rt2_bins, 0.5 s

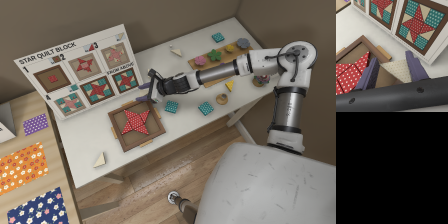R 496 502 75, -15 79 -59, 98 20 1, 51. Base. Camera 143 273 814, 38 10 -92, 32 -95 3

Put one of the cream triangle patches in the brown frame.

0 37 141 124 128 129 201 160 128 128 128
